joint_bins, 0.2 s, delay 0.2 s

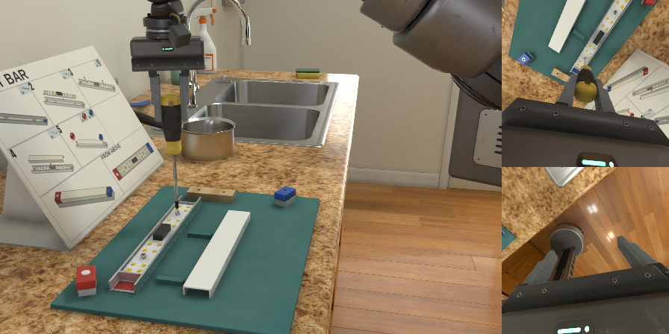R joints -20 137 38 119 -73 41 150, 409 -376 312, 0 0 -100, 0 -100 0, 110. L joints 123 23 -123 93 -71 30 107, 560 232 204, -1 1 -100, 74 67 0, 31. Torso joints 779. Camera -13 859 427, 52 -78 -35, -83 -55 0

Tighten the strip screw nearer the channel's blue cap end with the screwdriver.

128 128 128 127 128 129 127 255 134 125 117 130 139 131 56 0 127
